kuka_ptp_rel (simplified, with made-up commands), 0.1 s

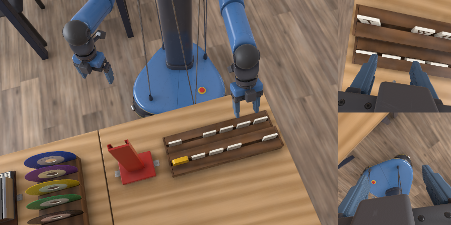R joints 5 -7 122 0 -110 7, 395 -241 203, 8 -1 -100, -21 -98 -1, 94. L joints 9 -6 106 -4 -75 9, 486 293 141, 40 13 -91, 31 -95 0, 59. Torso joints 786. Base. Camera 910 124 1107, -39 -10 -92, -7 99 -8

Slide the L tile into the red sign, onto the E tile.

L: PTP_REL {A1 2.92, A2 -0.35, A3 -1.76, A4 1.28, A5 2.19, A6 -2.99}
